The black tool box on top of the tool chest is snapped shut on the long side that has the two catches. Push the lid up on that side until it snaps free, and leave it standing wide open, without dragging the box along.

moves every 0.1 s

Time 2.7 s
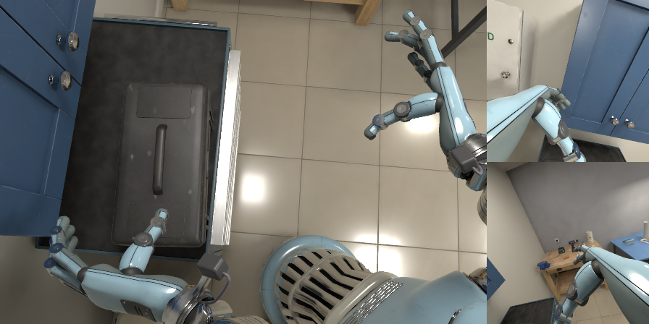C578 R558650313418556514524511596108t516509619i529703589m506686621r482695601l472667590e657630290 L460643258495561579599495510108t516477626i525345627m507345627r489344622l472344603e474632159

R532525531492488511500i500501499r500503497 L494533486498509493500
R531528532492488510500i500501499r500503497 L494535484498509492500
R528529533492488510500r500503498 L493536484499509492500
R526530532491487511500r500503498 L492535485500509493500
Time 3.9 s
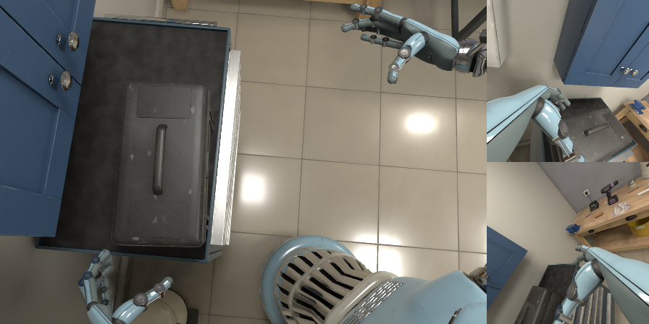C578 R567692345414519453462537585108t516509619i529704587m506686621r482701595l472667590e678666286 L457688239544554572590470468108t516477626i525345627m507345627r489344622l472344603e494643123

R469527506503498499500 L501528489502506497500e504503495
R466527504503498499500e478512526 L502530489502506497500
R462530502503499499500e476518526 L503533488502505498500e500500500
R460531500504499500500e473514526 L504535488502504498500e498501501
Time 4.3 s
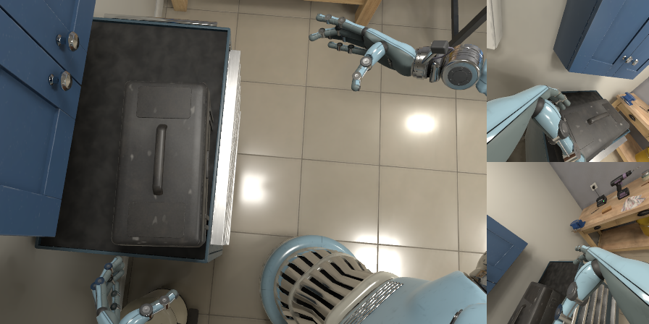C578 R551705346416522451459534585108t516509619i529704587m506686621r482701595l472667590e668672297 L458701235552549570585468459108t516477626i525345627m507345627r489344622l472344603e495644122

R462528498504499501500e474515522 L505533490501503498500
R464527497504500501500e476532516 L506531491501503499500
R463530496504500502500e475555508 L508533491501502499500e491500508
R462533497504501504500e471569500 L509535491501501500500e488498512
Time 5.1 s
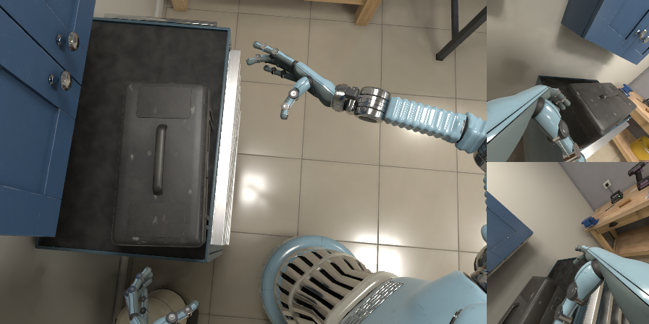C578 R518734342413516453455517588108t516509619i529704587m506686621r482701595l472667590e642714299 L465731227556545570583468454108t516477626i525345627m507345627r489344622l472344603e486647129

R468546496505503512500 L513536493500498500500
R471545496505503512500 L512534494
R477538496505502511500 L510528495499498500500
R484528497503502508500 L508520497
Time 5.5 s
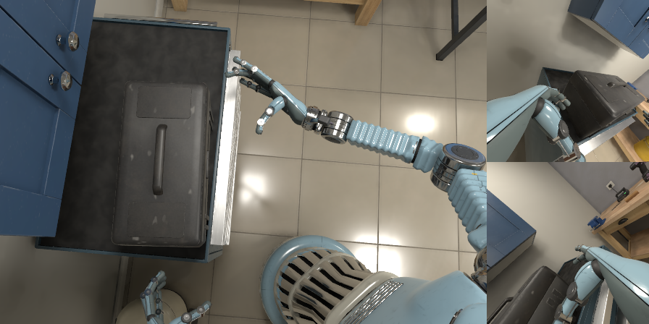C578 R505751339410503456456501590108t516509619i529704587m506686621r482701595l472667590e624728292 L470746225554545571584468456108t516477626i525345627m507345627r489344622l472344603e478654135

R493514499501502504500 L505510498500499500500
L502503499
R501500501
hold
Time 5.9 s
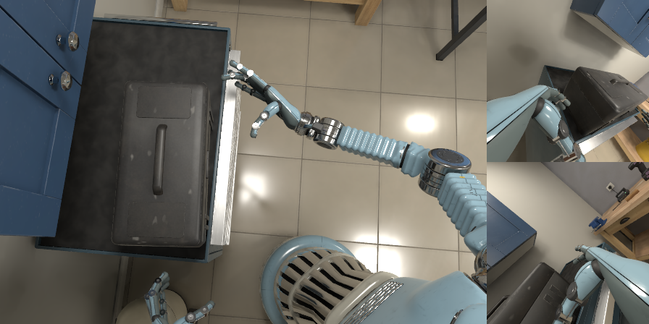C578 R503755339410500457457499590108t516509619i529704587m506686621r482701595l472667590e620730291 L471749224553545572585468457108t516477626i525345627m507345627r489344622l472344603e477656137

hold
hold
Re501497505
Re501492509
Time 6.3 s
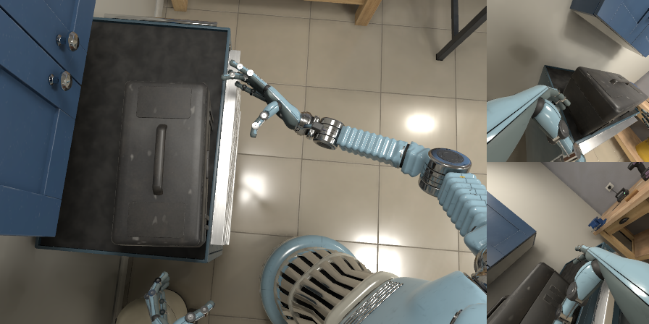C578 R503755339410500457457499590108t516509619i529704587m506686621r482701595l472667590e620730292 L471749224553545572585468457108t516477626i525345627m507345627r489344622l472344603e477656136

Re500489512
Re500487513
Re499487513
Re498485514
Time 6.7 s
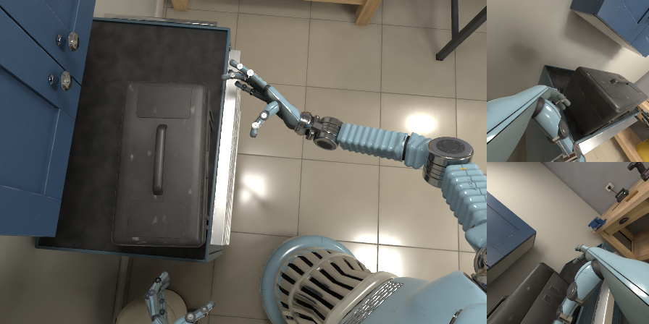C578 R503755339409500458458499591108t516509619i529704587m506686621r482701595l472667590e620725297 L471749224553545572585468457108t516477626i525345627m507345627r489344622l472344603e477656136

R493497496500503500500 L501498503
R479492489500508500500e491519482 L502494509500501500500
R467491484499510500500e480531469 L503494514
R461496486499510499500e467528467 L502500517
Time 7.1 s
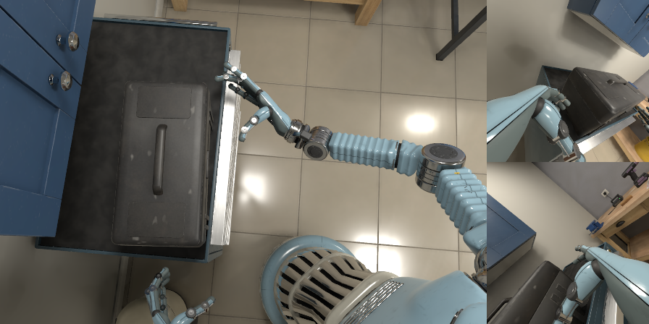C578 R495752336406499466466500594108t516509619i529704587m506686621r482701595l472667590e615730291 L472747228554545571584468456108t516477626i525345627m507345627r489344622l472344603e476656137

R463502490499510499500 L501504517
R468504491498509499500 L500504515
R477503490498508499500 L501503511
R485501488499507500500 L501502509
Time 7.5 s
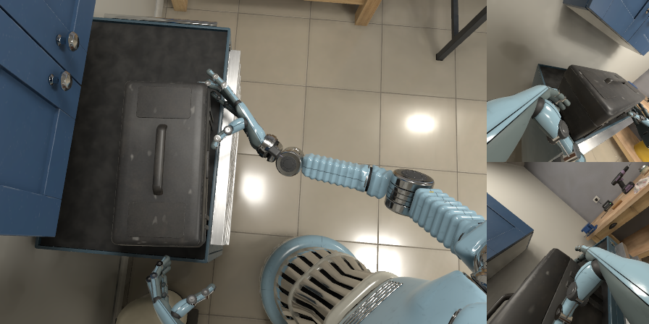C578 R481753332402500479479502598108t516509619i529704587m506686621r482701595l472667590e600737279 L472749234554545571584468456108t516477626i525345627m507345627r489344622l472344603e473659142

R492500487499505500500 L501501509
R494499484e497504492 L501501511
R496499484499502500500e500503494 L500501512
R497498485 L500500513
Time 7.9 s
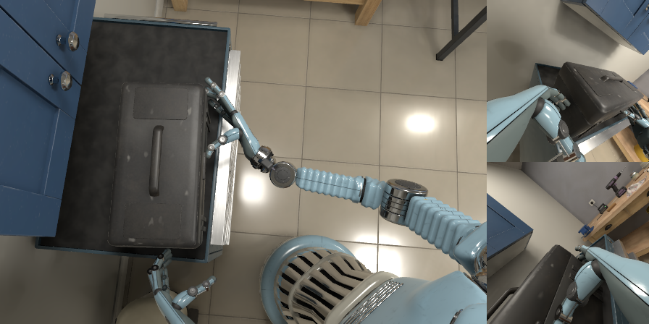C578 R479753326401500484484504599108t516509619i529704587m506688619r482701595l472667590e599739275 L472749238554545572584468457108t516477626i524346627m507345627r489344622l472344603e471660145

R497499487499501500500m500497501 L502499512500501501500
R497499490m501493504 L504499510
Rm501488509 Li504499500
Rm500488509l500498502 Li504499501
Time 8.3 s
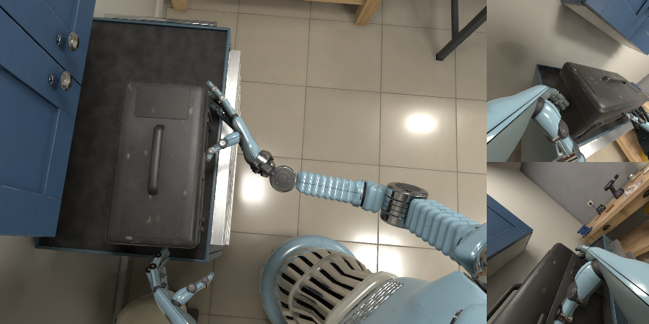C578 R479753324401501485485505599108t516509619i529704587m506694614r482701595l472668589e599740274 L471749240551546572586469459108t516477626i522344626m506345627r489344622l472344603e470661146

Li505500501
R495498493498499500500 L504499507i505501502
R494495492494499500500 Li506502502
R494493492490499500500 L504500507i506502502
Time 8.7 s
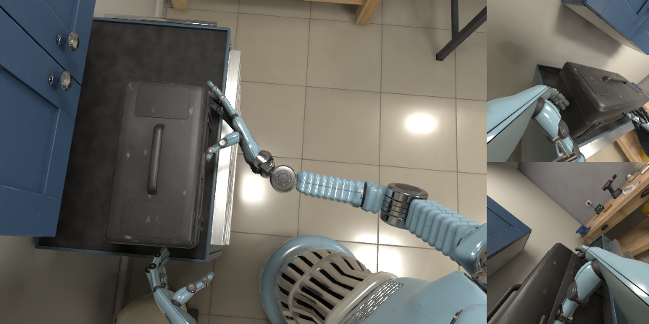C578 R479752325401501486486508599108t515509619i529704587m507694614r482701595l472668589e599740273 L471750240551546572586469460108t516477626i523343626m506345627r489344622l472344603e470661147

R494493493489498499500 L505500507i506503502
R494493495489498499500m497488509 Li506504503
R494492496488499500500m494488509 L506500508
R494491496486499500500m491488509 Li505505503
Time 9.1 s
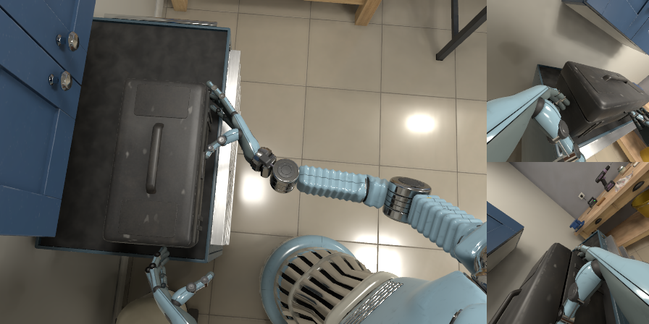C578 R479750325401501486486521597108t514509619i529704587m509695613r482701595l471668590e601738277 L471750240551546573586469460108t516477626i525342627m506345627r489344622l472344603e470661147

R494493496485499499500l500500501 L506500507
R495496495488498500500m493487510 Li504506503
R496499494492498500500 Li504506503
Li503506503
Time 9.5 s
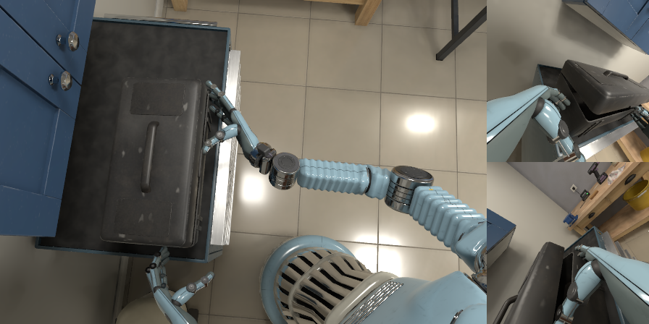C578 R478748326401502485487531594108t514509619i529704587m509695613r482701595l471668590e601735283 L471750240551546573586469460108t516477626i526343627m506345627r489344622l472344603e470662147

Li503506503
hold
R497499494498500502500t502500500i496468530m497472504r507470518l501499501 L503499505
R499495496502502502500m497469504 L499499499i503505502
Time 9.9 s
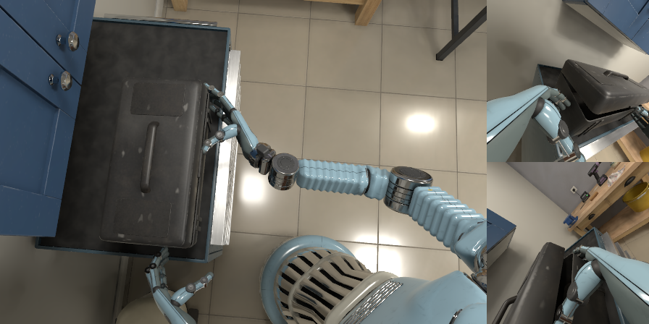C578 R479749327401503487489529595108t515509619i527686607m508685614r485689604l472668590e600735282 L470751239551546573586469460108t516477626i526347628m506345627r489344622l472344603e470661147

R500490496506504502500t503500500i497474521m497470503r505475512 L498499494
R498483494509504503500i499491505m498478502r503484508l501498502 L502497492
R499483496511504503500m501483504r502489506l500500501 L504495488i502502501
R501485499511505503500m501486504r501492504 L503493481i502501501
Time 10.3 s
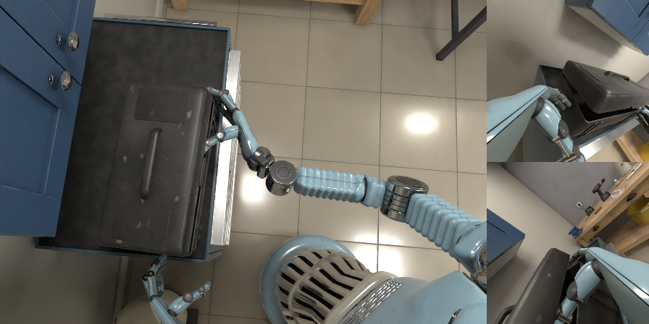C578 R479744327400502495495514599108t516509619i525670618m505664615r490668614l472667591e599738277 L470749234553546572585469457108t516477626i528349629m507345627r489344622l472344603e472659143

R503483500509508502500m502488504r500498501 L502492474
R504478498506512501500m502492503r499503499e489499496 L500492469i498497499
R501473495503512501500m501503502r499505498e487496501 L499492469i497497498
R494467493m500510500e486495503 L499493472
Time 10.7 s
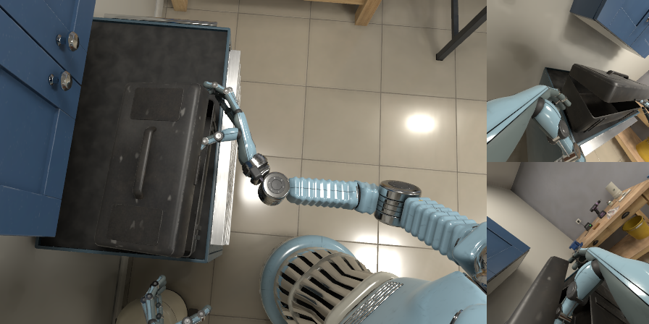C578 R480735327400501509509506599108t516510619i525670618m507658619r489670613l472666593e595738275 L470746221553545571584469456108t516477626i526346628m507345627r489344622l472344603e479653134

R485463490498500501500t501498499m500511499e485493505 L500495478
R477461487496495501500m500510499 L500496483
R469463485496490501500 L500497490
R461467484497487500500 L500499496
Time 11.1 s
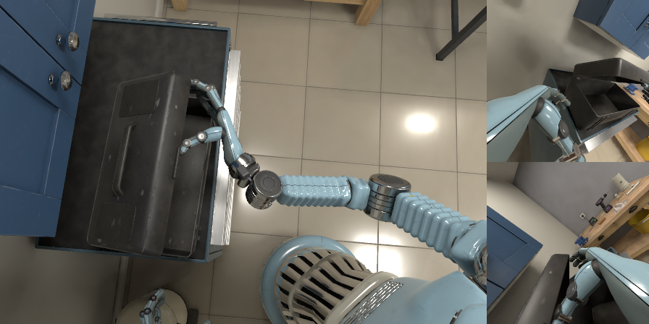C578 R469719321400500500500511599108t517509619i525676614m507670618r489671613l472666593e587734278 L470744215554545571584469456108t516477626i525345627m506345627r489344622l472344603e483650130

R461474484501487500500i500496503
R468483484508489501500t499500500i499492506
R477489486513490502500
R482491489514490502500i501498501
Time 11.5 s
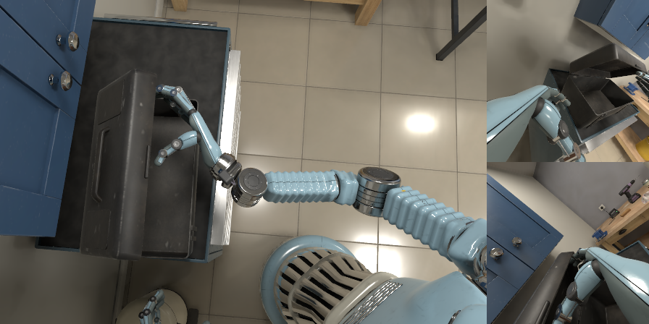C578 R456712313401499484484499599108t517509619i524670618m507670618r489671613l472666593e580728281 L470745214554545571584469456108t516477626i525345627m506345627r489344622l472344603e484650130

R481492488510490501500
R474493482504487500500
R470496477499485499500
R470500476498485499500i501500500
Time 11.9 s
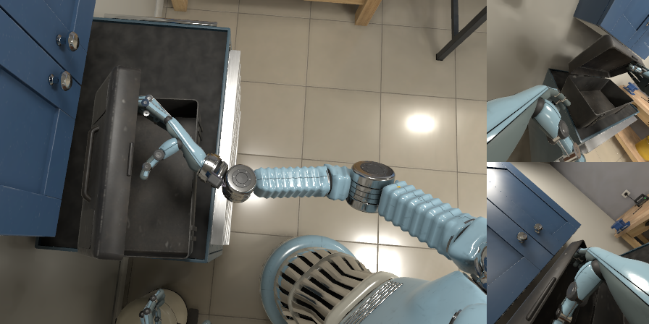C578 R445710304406500465465494593108t516509619i525669618m507670618r489671613l472666593e575724283 L470745215554545571584469456108t516477626i525345627m506345627r489344622l472344603e483650130

R474504480498486499500i501501500
R477505484498489499500
R484504489499493499500
R492503495499497499500
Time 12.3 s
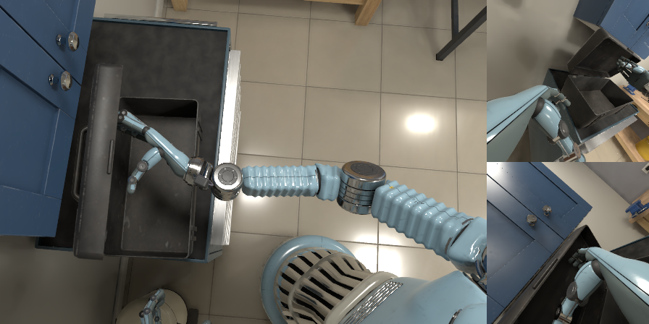C578 R436711297413500451451496587108t516509619i525670618m507670618r489671613l472666593e569719282 L470745215554545571584469456108t516477626i525345627m506345627r489344622l472344603e483650130

R499501500i499500500
hold
hold
hold
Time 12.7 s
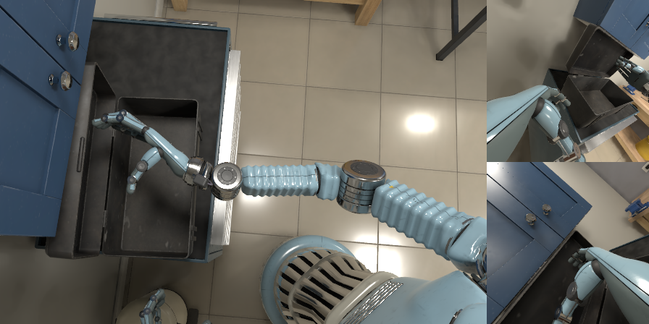C578 R436711297413500451451497587108t516509619i525670618m507670618r489671613l472666593e568719282 L470745215554545571584469456108t516477626i525345627m506345627r489344622l472344603e483650130

hold
hold
hold
hold
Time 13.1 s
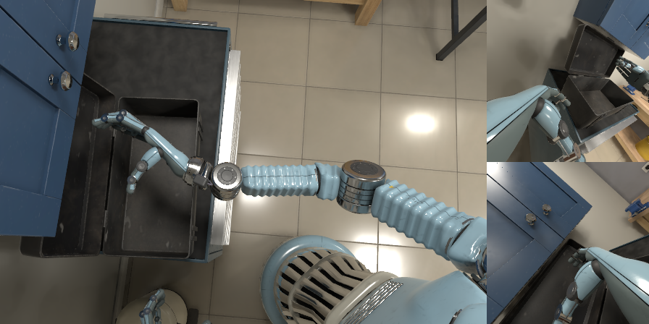C578 R436711297413500452452497587108t516509619i525670618m507670618r489671613l472666593e568719282 L470745215554545571584469456108t516477626i525345627m506345627r489344622l472344603e483650130

hold
R513500500
R526500500e526504519
R539501499e537504526
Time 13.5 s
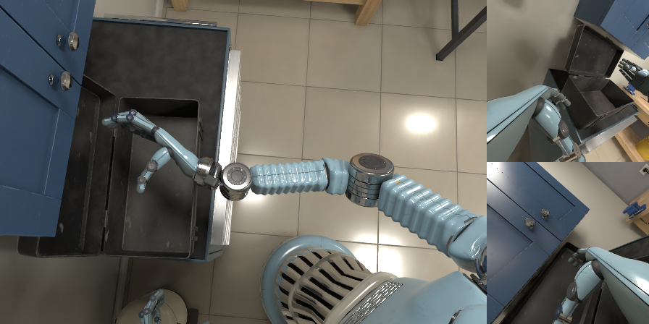C578 R444711297412500452452497588108t516509619i525670618m507670618r489671613l472666593e573720286 L470745215554545571584469456108t516477626i525345627m506345627r489344622l472344603e483650130

R546500498
R549501498
R550500497
R550500497
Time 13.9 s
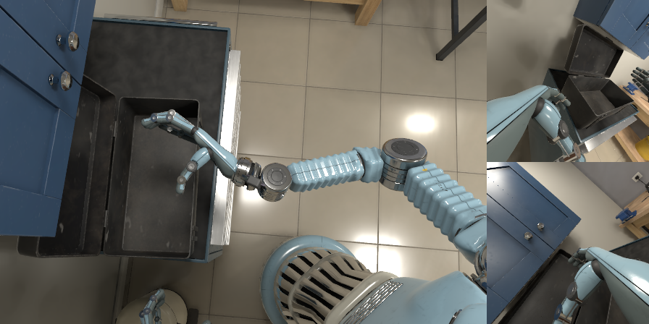C578 R465712297412500452452497588108t516509619i525670618m507670618r489671613l472666593e593723295 L470745215554545571584469456108t516477626i525345627m506345627r489344622l472344603e483650130

R548501498
R541501498
R531500498
R517499498
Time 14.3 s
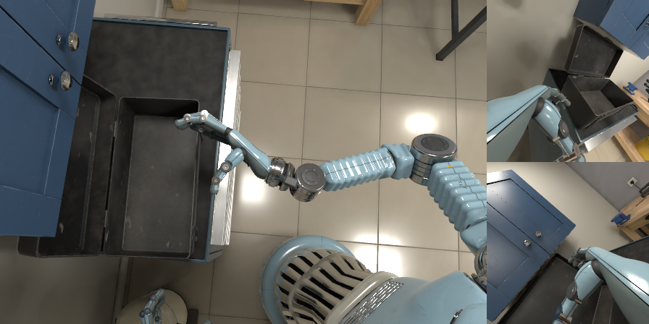C578 R481712297412500452452497588108t516509619i525670618m507670618r489671613l472666593e610724297 L470744215554545571584469456108t516477626i525345627m506345627r489344622l472344603e483650130

hold
hold
hold
R501500500 L488503506500501500500
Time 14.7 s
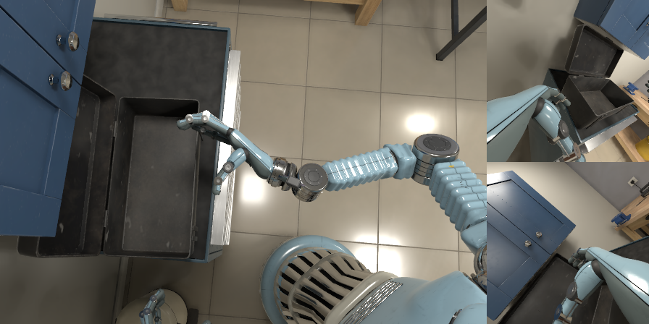C578 R481712296413500452452497587108t516509619i525670618m507670618r489671613l472666593e611724298 L469745215554545571584469456108t516477626i525345627m506345627r489344622l472344603e483650130

L475507513500503500500
L464510519
L458511521
L457511522
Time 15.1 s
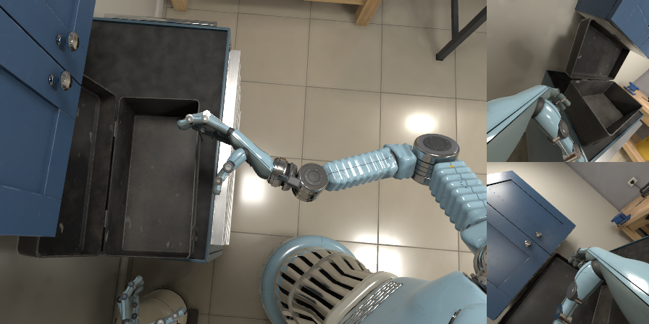C578 R481712297412500452452497587108t516509619i525670618m507670618r489671613l472666593e611724298 L453749223556545569583468453108t516477626i525345627m506345627r489344622l472344603e477656136

L460509522e483516524
L470507520e486511523
R500500500 L482505518e491507516
L496502516
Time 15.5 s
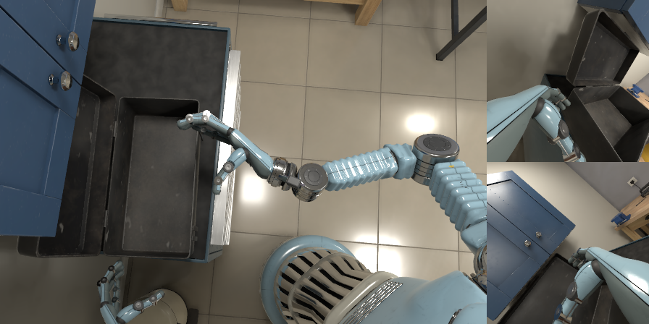C578 R481712297412500452452497587108t516509619i525670618m507670618r489671613l472666593e611724297 L442752231556545569583468453108t516477626i525345627m506345627r489344622l472344603e471661145

L507500513
L515500512
L520500513
L523499516
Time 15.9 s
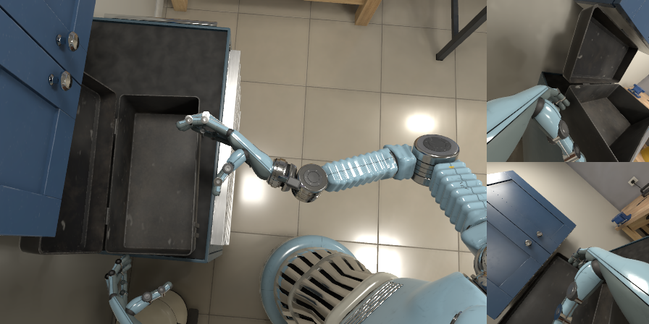C578 R481712296413500451451497587108t516509619i525670618m507670618r489671613l472666593e611724297 L447753235555546570584468455108t516477626i524344627m506345627r489344622l472344603e470662146

L524499516
L517499512i502501501
L508499507
hold
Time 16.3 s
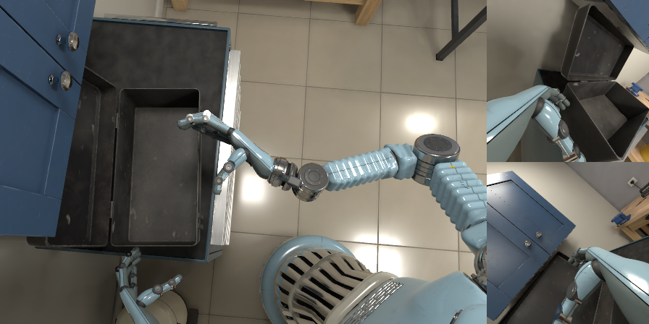C578 R481712297412500452452497588108t516509619i525670618m507670618r489671613l472666593e612724297 L452753239555546570583468455108t516477626i524344627m506345627r489344622l472344603e470663147

Li502501501
L502498501
hold
hold
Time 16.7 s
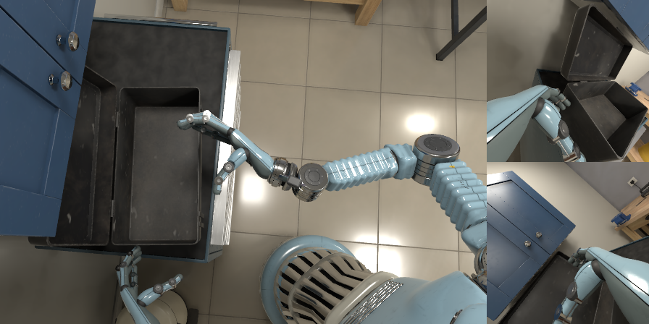C578 R481712297412500452452497587108t516509619i525670618m507670618r489671613l472666593e612724297 L453752239555545570583469454108t516477626i525345628m506345627r489344622l472344603e470662147

L501498493
L501496480
L502492465
L503488453i499500499
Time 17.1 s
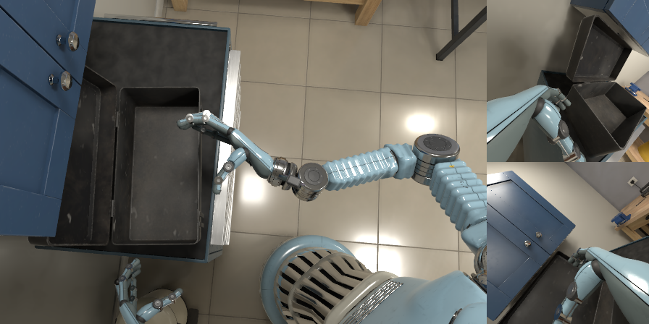C578 R481712297413500452452497587108t516509619i525670618m507670618r489671613l472666593e611724297 L453750229555545570583469454108t516477626i526345628m507345627r489344622l472344603e473659142

L504488453
L504489461
L503493475i500499500
L502497490
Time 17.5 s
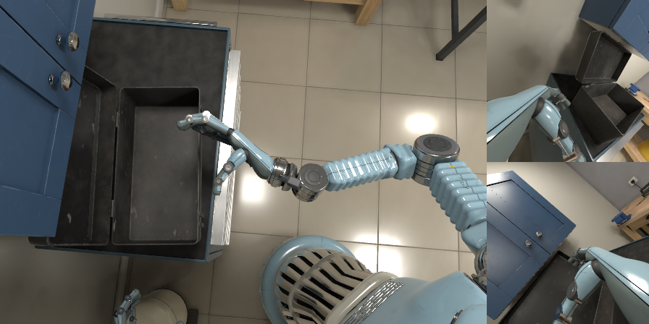C578 R481712296413500451451497587108t516509619i525670618m507670618r489671613l472666593e611724297 L455746214555545570583469454108t516477626i525345627m506345627r489344622l472344603e481652133

hold
hold
hold
hold
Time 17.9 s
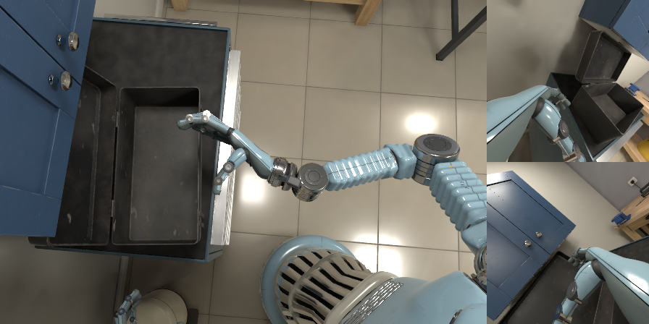C578 R481712296413500452452497587108t516509619i525670618m507670618r489671613l472666593e611724297 L455746214556545570583469454108t516477626i525344627m506345627r489344622l472344603e481652133

hold
hold
hold
hold
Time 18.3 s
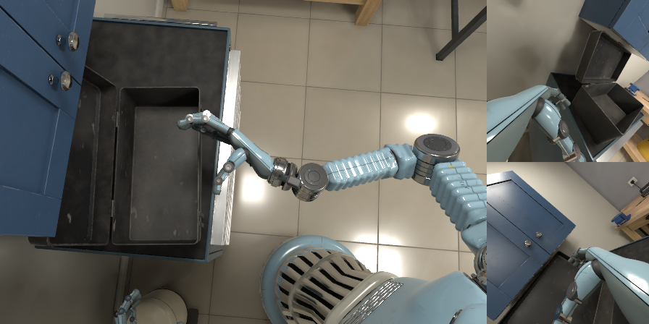C578 R481712297413500452452497587108t516509619i525670618m507670618r489671613l472666593e611724297 L455746214556545570583469454108t516477626i525344627m506345627r489344622l472344603e481652133

done
